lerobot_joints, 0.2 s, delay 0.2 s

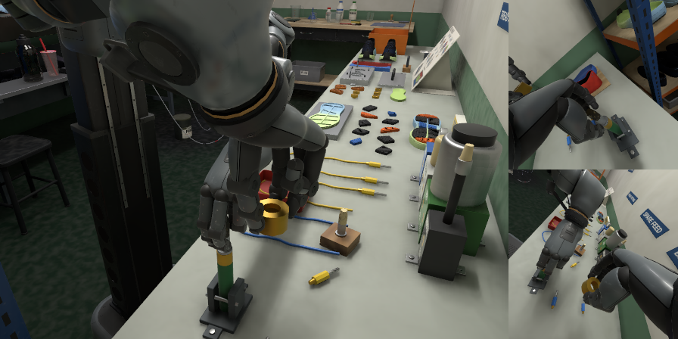R joints 73 39 -39 33 98 -95 -84, 687 -277 276, -1 -1 -100, -2 100 -1, 26, tips 16 26 123, 25 68 125, 6 69 124, -14 43 56. L joints 61 4 -60 66 59 -53 -6, 567 -223 163, 0 -3 -100, -32 95 -3, 32, tips 17 -23 123, 26 -71 125, 6 -71 125, -13 -41 66. Torso joints 808. Base. Camera 881 -530 487, -57 68 -46, 76 65 0
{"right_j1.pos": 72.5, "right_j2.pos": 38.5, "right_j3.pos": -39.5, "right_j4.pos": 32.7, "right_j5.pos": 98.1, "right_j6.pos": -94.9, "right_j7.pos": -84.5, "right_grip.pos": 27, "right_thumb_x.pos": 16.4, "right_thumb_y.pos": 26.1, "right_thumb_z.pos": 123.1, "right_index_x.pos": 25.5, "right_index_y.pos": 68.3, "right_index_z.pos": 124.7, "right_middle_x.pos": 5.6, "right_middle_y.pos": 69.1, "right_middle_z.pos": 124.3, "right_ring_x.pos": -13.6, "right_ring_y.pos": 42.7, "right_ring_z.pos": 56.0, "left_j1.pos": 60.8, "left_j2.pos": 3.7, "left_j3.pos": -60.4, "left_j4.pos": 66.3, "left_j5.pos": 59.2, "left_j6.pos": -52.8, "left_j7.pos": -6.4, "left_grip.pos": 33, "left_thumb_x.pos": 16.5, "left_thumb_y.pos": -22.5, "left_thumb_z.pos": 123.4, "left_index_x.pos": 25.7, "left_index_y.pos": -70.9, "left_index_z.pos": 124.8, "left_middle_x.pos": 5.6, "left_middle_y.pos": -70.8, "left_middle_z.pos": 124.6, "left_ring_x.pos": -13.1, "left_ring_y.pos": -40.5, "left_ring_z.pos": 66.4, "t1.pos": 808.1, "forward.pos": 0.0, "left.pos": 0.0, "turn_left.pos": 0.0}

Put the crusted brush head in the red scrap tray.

{"right_j1.pos": 72.5, "right_j2.pos": 38.6, "right_j3.pos": -39.4, "right_j4.pos": 32.8, "right_j5.pos": 98.1, "right_j6.pos": -95.0, "right_j7.pos": -84.4, "right_grip.pos": 12, "right_thumb_x.pos": 21.3, "right_thumb_y.pos": 59.7, "right_thumb_z.pos": 109.2, "right_index_x.pos": 24.4, "right_index_y.pos": 50.1, "right_index_z.pos": 118.7, "right_middle_x.pos": 5.6, "right_middle_y.pos": 52.2, "right_middle_z.pos": 117.4, "right_ring_x.pos": -13.5, "right_ring_y.pos": 42.8, "right_ring_z.pos": 55.9, "left_j1.pos": 60.1, "left_j2.pos": 2.7, "left_j3.pos": -61.0, "left_j4.pos": 64.1, "left_j5.pos": 59.0, "left_j6.pos": -51.1, "left_j7.pos": -7.6, "left_grip.pos": 33, "left_thumb_x.pos": 16.6, "left_thumb_y.pos": -22.2, "left_thumb_z.pos": 123.5, "left_index_x.pos": 25.4, "left_index_y.pos": -71.1, "left_index_z.pos": 124.8, "left_middle_x.pos": 5.6, "left_middle_y.pos": -70.9, "left_middle_z.pos": 124.7, "left_ring_x.pos": -13.2, "left_ring_y.pos": -40.5, "left_ring_z.pos": 66.5, "t1.pos": 808.1, "forward.pos": 0.0, "left.pos": 0.0, "turn_left.pos": 0.0}
